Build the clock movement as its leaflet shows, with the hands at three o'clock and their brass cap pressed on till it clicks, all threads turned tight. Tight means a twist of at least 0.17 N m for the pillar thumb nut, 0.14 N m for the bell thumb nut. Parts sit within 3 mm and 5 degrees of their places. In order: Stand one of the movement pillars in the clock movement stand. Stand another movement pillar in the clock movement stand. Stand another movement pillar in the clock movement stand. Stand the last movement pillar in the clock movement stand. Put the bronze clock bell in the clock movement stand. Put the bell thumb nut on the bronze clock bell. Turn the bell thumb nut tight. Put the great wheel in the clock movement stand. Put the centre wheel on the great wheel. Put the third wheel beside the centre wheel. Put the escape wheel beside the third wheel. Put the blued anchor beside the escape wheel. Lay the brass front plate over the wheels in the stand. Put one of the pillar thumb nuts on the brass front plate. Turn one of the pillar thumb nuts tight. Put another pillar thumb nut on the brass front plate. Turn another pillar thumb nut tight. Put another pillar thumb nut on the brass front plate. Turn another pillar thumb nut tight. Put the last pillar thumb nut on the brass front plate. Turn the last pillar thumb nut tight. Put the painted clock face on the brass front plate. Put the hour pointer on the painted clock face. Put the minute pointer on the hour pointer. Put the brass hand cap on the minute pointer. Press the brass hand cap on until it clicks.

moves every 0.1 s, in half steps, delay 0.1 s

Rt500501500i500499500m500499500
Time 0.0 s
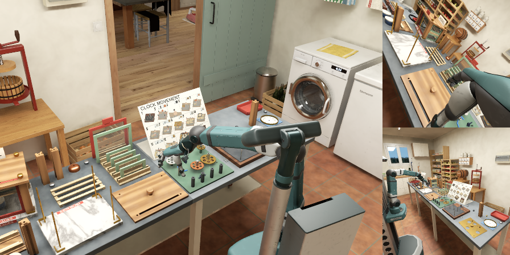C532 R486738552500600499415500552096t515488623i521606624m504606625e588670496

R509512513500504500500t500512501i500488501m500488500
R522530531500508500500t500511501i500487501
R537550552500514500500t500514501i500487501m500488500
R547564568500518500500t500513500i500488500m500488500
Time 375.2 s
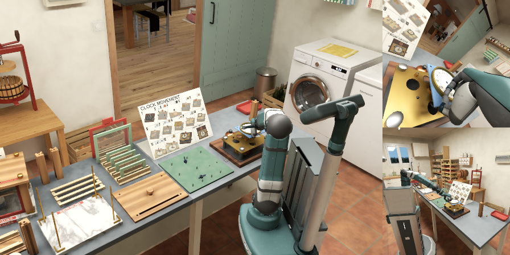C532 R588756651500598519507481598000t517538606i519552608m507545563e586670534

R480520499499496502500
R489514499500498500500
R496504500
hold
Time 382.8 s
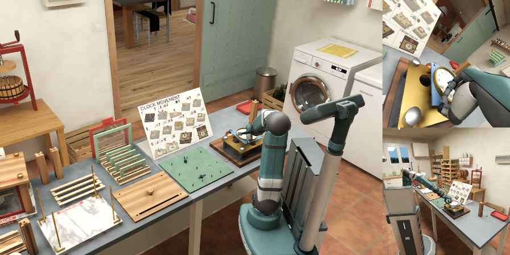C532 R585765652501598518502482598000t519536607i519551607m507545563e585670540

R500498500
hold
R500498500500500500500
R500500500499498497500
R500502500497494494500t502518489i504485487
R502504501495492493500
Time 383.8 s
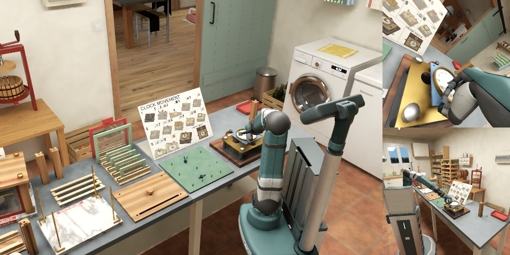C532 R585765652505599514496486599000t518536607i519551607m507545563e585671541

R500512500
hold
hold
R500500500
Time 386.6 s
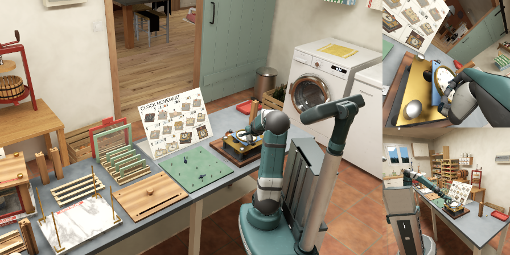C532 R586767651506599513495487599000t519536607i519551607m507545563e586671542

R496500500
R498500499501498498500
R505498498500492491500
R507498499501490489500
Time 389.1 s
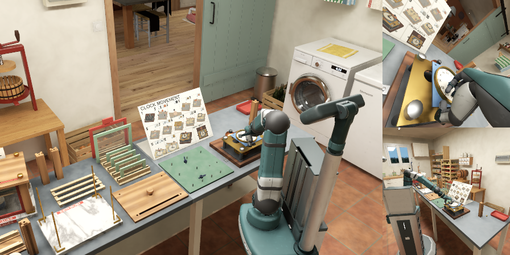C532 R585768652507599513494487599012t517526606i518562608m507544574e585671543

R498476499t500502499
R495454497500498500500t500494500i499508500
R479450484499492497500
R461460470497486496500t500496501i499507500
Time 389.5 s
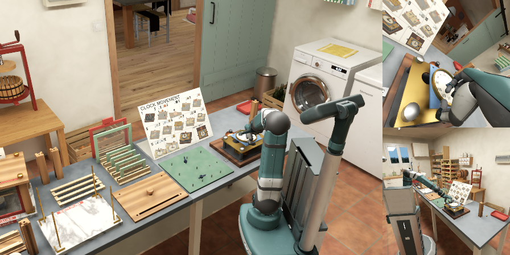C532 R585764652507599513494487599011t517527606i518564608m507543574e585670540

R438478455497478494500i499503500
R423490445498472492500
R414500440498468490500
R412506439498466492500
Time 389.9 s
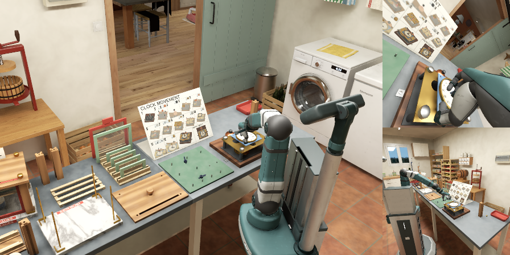C532 R574758643509599513479489597019t517523607i517571608m507543574e585669530

R411518438498466492500
R411528438498464492500
R412538439499464493500
R414544440499464493500
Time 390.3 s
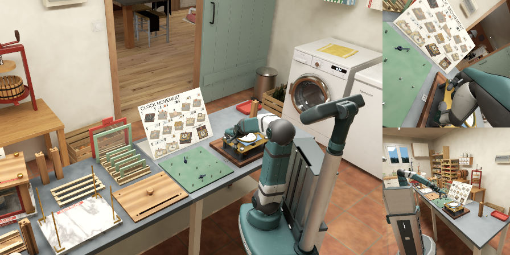C532 R558761631513598515456492589019t517523607i517571608m507543574e586669524

R414546440499464493500
R414548440499464493500
R414548440499464493500
R416548441501464494500
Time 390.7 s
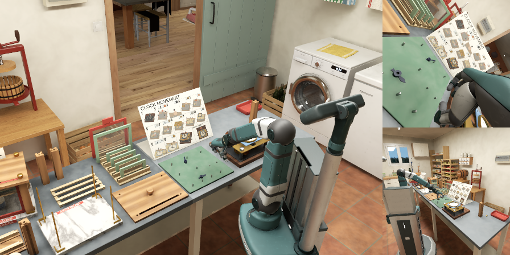C532 R542770620515597519435495576019t517523607i517571608m507543574e586669524

R419546440501464494500
R424544443501466494500
R441548457500474496500
R462548473501484498500
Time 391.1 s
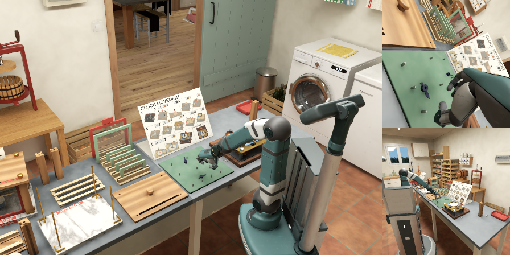C532 R527779609515596523418499557019t517523607i517571608m507543574e583669529

R480534487
R490514493
hold
hold
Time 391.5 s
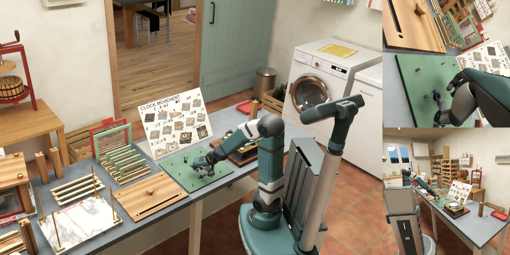C532 R522786606514596525414499551019t517523607i517571608m507543574e579670534

hold
R498500499
hold
R497500501
hold
R498500499
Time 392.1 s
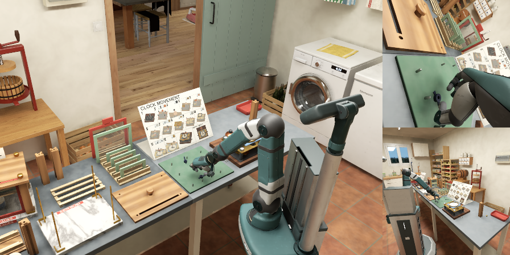C532 R522786606514596525414499551019t517523607i517571608m507543574e579670534

hold
hold
R500500500496506503500
R500502500491512504500
R500504500489516508500
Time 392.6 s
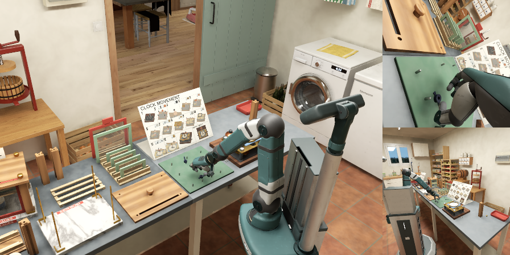C532 R522786606513597523416499554019t517523607i517571608m507543574e579670534

R502504501488520509500
R503504499490520510500
R503502499490520510500
R502504501490520510500
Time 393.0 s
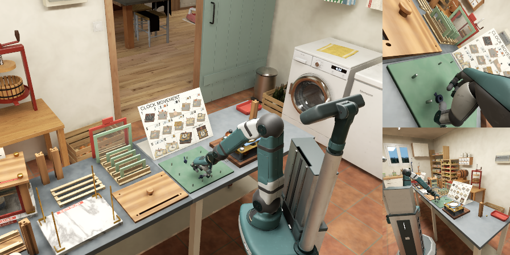C532 R522787605509599513424498564019t517523607i517571608m507543574e578670535

R502504501488520509500
R502504501488520509500
R503502499490520510500
R503502499491518509500
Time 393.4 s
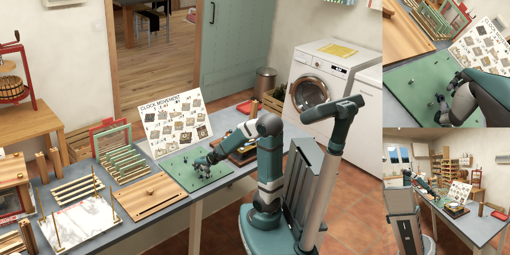C532 R522788605503600504434499575019t517523607i517571608m507543574e578670536

R503506499491516509500
R500518500494512506500
R500526500
R500520500
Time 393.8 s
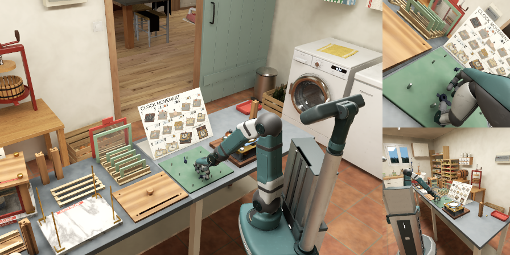C532 R522790604498600499442500581019t517523607i517571608m507543574e577670537

R502508501500500500500
hold
Rt501505500i501495500
hold
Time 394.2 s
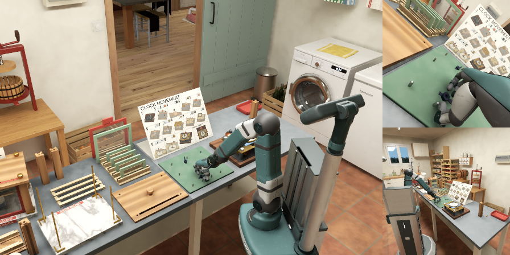C532 R522792604498600499442500582019t517523607i517571608m507543574e576671539

hold
Ri500495500
Rt500501500i500495500
Rt500502499
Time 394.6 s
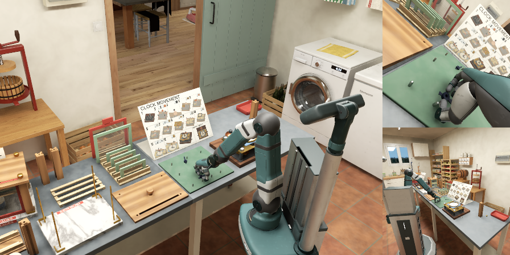C532 R522792604498600499442500582011t518528607i518565608m507543574e576671539

Rt500503500i501495500
Rt500504500i501495500
hold
Rt500500499i500499499
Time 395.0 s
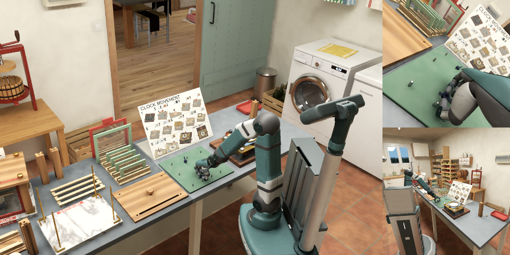C532 R522792605498600499442500582006t518530607i518560608m507543574e576671539

Rt500502498i500498498m500500497
hold
Rt500504499i500497499m500500497
Rm500500497
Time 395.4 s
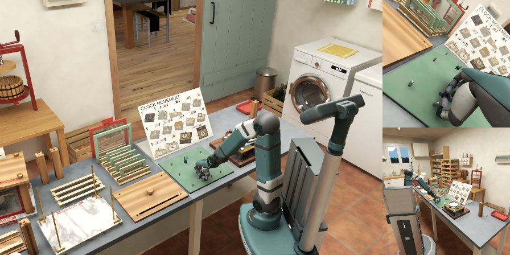C532 R522792604498600499442500582005t518531606i518560607m507543572e576671539

Ri501496499m500500497
Rm500500497
Rm500500497
hold
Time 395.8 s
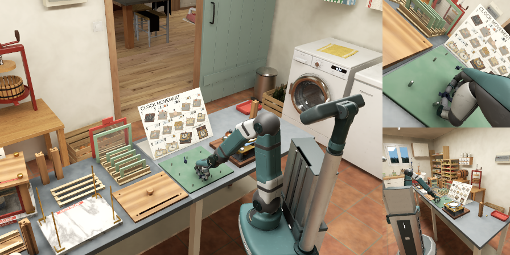C532 R522792604498600499442500582004t517532606i519560608m507543568e576671539

Rm500500497
R498496499
R498488499
R500476500t501502498m500501499
R502460501
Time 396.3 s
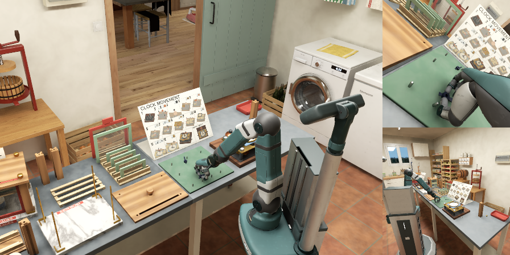C532 R522791604498600499442500582004t517532607i519560608m507543565e576671538

R509450509500504500500
R523446524500510500500
R544448544500518500500
R563450561500524500500
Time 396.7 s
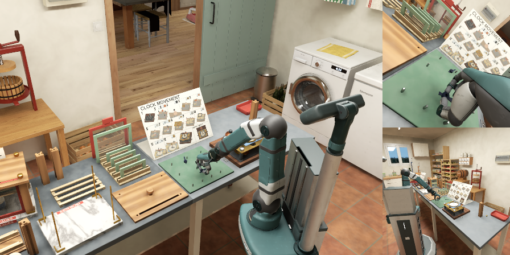C532 R524782606498600499445499583005t518532606i519560608m507544564e581670532

R574452574500528500500
R578452578498528499500
R581452578499526497500
R583452578501526498500
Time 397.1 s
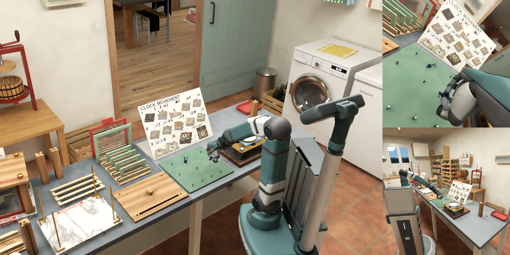C532 R537771620498600499461500592005t518532606i519560608m507544564e584669529

R586454580501526498500
R586458580501526498500
R588462581501524498500
R588466581501524498500
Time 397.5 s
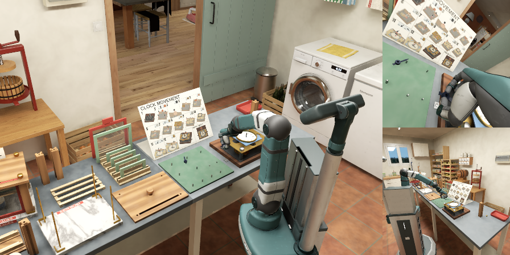C532 R552762635498600499478500598005t518532606i519560608m507544564e584670532

R590470582501522498500
R590476582501522498500
R588482581501520498500
R584490577501518498500
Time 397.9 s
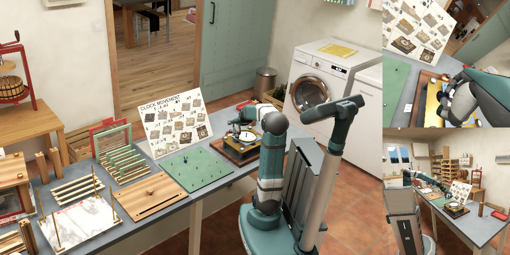C532 R569756651498600499493501600005t518532606i519560608m507544564e584671541

R571506563503514499500
R550528543503510499500
R531534523
R515520510
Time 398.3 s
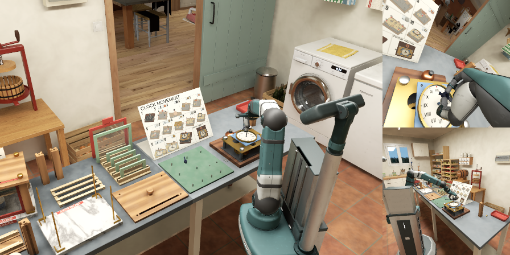C532 R582757664498600500504500600005t518532606i519560608m507544564e585673552

hold
hold
hold
hold
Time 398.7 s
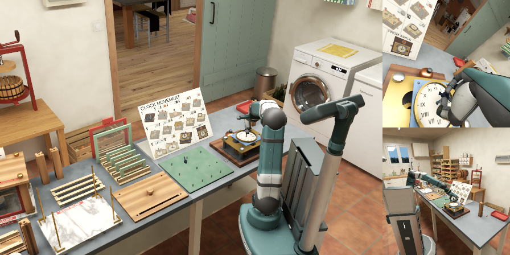C532 R584759665498600500504500600005t518532606i519560608m507544564e586674554

hold
hold
R503500499
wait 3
R499504497501498498500
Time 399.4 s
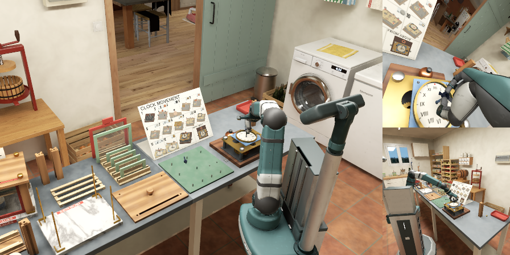C532 R584759665498600500504500600005t518532606i519560608m507544564e586674554

R501508494502496496500
R501508494502496496500
R501508498
R500512500
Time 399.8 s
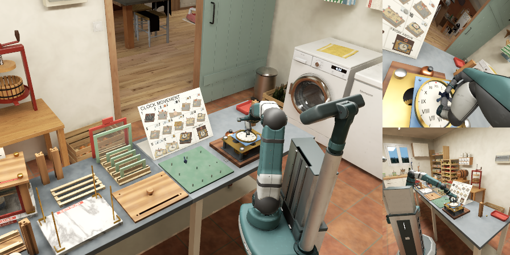C532 R585760664500600501502499600005t518532606i519560608m507544564e586674553

R500514500
R500510500
hold
hold
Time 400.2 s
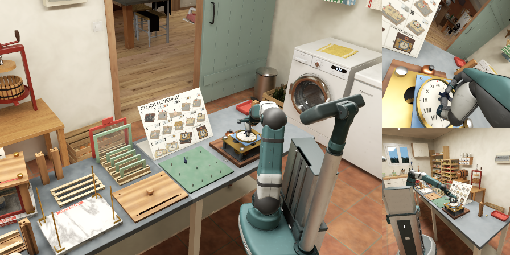C532 R585763664500600501502499600005t518532606i519560608m507544564e586674554

hold
R500502500501492494500
R500504500500482487500
R498508499499474481500
R497508501500472479500
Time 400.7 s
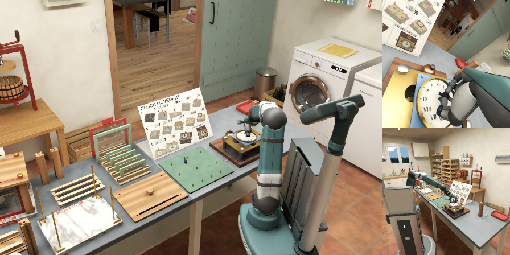C532 R585763664504600502496498600005t518532606i519560608m507544564e586674554

R497508501502470479500
R498508499505470478500
R498508499505472478500
R498508499507472479500
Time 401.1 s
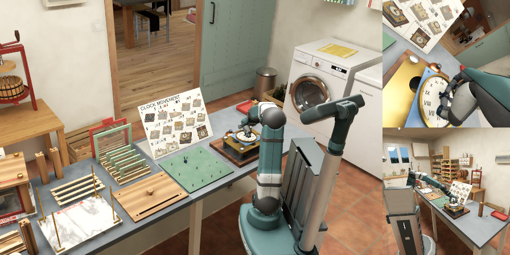C532 R585765664519598505476499597005t518532606i519560608m507544564e585674555

R498508499506476480500
R498506499506480485500
hold
R500502500502496496500
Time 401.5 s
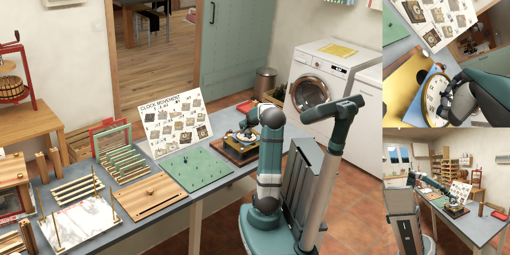C532 R585766665530594514459500591004t518532606i519560608m507544564e585674555

hold
R500500500
hold
R500498500497508505500
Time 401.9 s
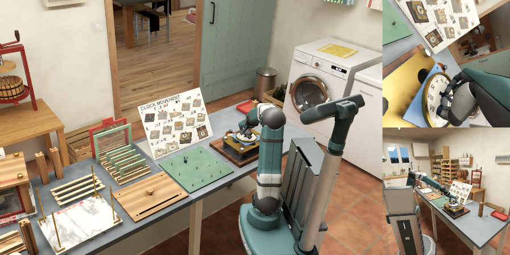C532 R585766665531594515457500590004t518532606i519560608m507544564e585674555

R500500500496514512500
R502500501494520515500
R502498501493524517500
R502500501493522517500
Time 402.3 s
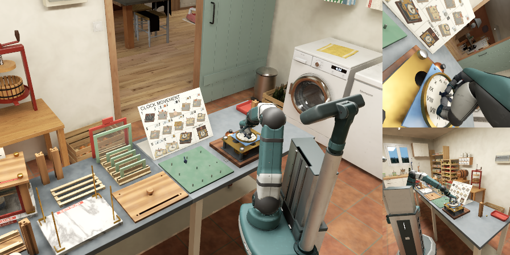C532 R585766665525596509467500594004t518532606i519560608m507544564e585674555

R500500500497518514500
R500500500498510508500
hold
hold
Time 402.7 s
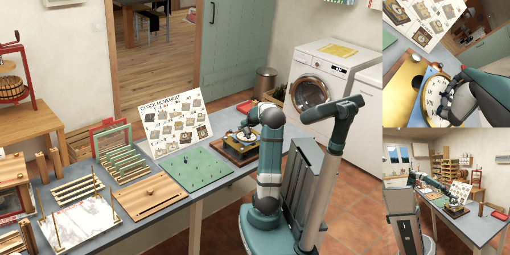C532 R585767664517598504477500597004t518532606i519560608m507544564e585675556

R500504500
R500508500t500501499
Rt500501500i500499500
Rt500499500i500501500
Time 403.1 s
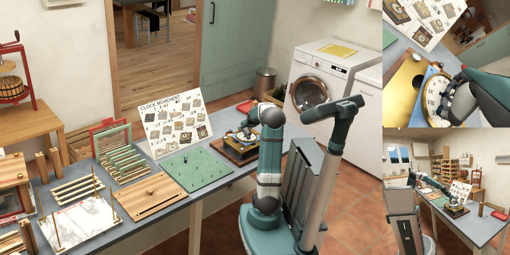C532 R585768665518598504477500597005t518532606i519560608m507544564e585675557

Rt500497500i500503500
Rt500495500i500505500
Rt499492501i499508499m500499504
Rt499495500i499506499m500500506
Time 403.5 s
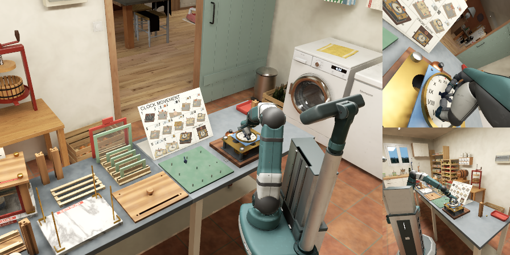C532 R585768665518598504477500597010t518528606i518564608m507544565e585675557

Rt499498500i499503500m500498505
Rm500498505
Rm500499506
R500504500500500500500m499501505
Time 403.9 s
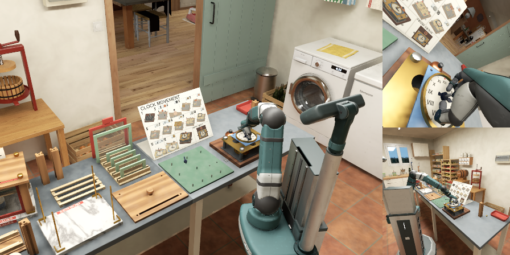C532 R585767665517598504477500597015t517525607i517569608m507542570e585675556

Rm499501505
Rm499502505
R501500498500500500500m500502505
R501482498m500502504
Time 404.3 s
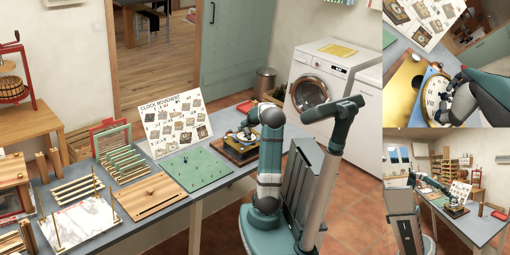C532 R585767665517598504478500597016t517525607i517569608m506543575e585675557

R503460499
R504460500501504503500m500501500
R507474499500508504500m500500498
R515484501498514508500
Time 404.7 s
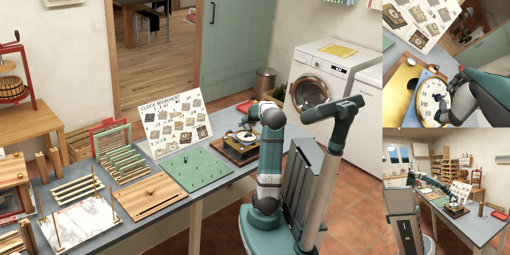C532 R585761664516599504479499598016t517525607i517569608m506545577e585674554

R522488501498522512500m500499498
R530492500499528515500m500499498
R531494501499530518500
R527494501499526515500
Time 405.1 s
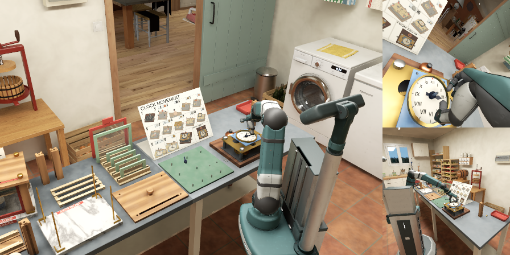C532 R589759664507600501495499600016t517525607i517569608m506544575e586674553

R523494499498522512500
R514496499499512506500
R507498499501504503500
hold
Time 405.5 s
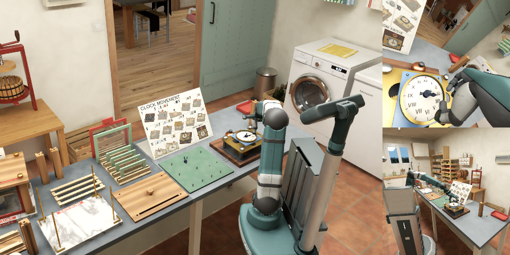C532 R593758664500600500508500600016t517525607i517569608m506544574e587674553

hold
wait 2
Rt498489502i498512502
Rt498485511i497520515
Rt499478516i498532516
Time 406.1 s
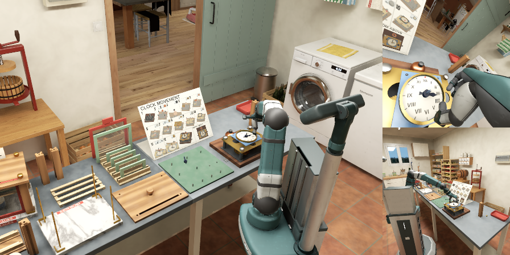C532 R593758664500600500508500600024t516520608i516574610m506544574e587674553

Rt500472513i500526510
Rt501478507
Ri501505499
Rt499495499
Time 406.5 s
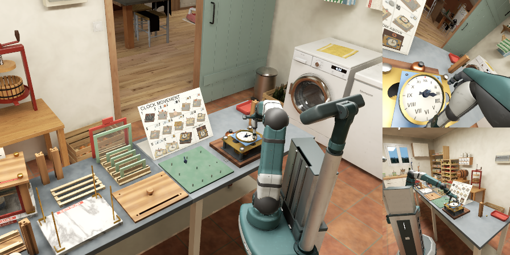C532 R593758664500600500508500600069t516490624i515604624m506544574e587674553

hold
hold
hold
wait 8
R497500514504500500500
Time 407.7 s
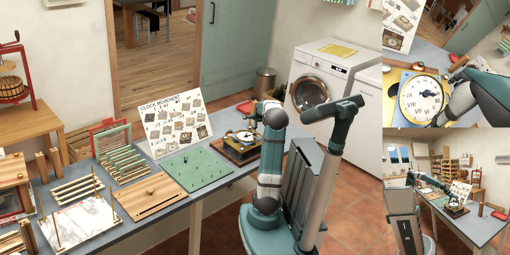C532 R593758664500600500508500600072t515487623i515606623m506544574e587674553

R496502529507498499500
R493502542512498499500
R492502548513498500500
R492504545513498500500
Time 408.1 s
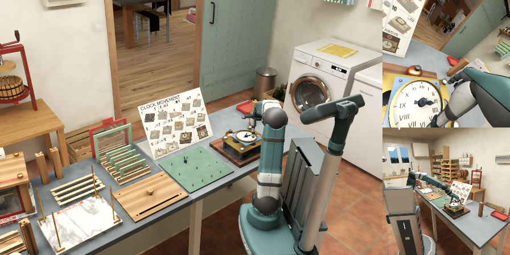C532 R592758671501600506507494600072t515487623i515606623m506544574e587675556

R494508537510498498500
R497514523507498499500
R498520512
R498516512
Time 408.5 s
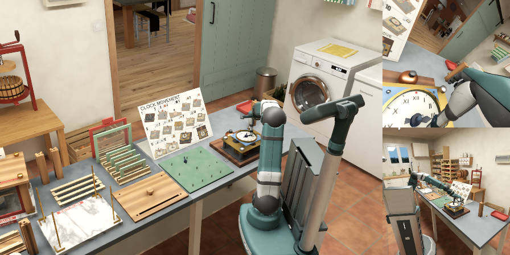C532 R591760678501599512506488599072t515487623i515606623m506544574e587677561

R498504517
R500484509
R504464497
R515452490500502500500
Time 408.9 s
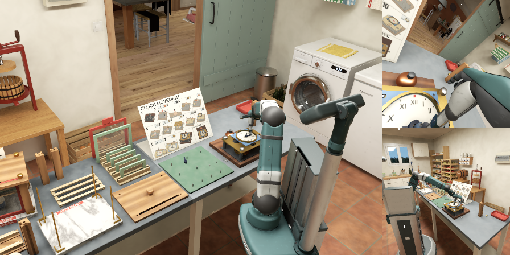C532 R591760680501599512506488599072t515487623i515606623m506544574e587678564

R524456490500504500500
R519474494500504500500
R508490498
hold
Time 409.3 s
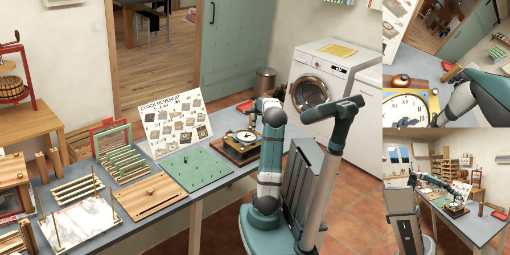C532 R594753678501599512508488599072t515487623i515606623m506544574e588676560

R500500500
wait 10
R489522499500498500500
R480542496500496500500
R480548499
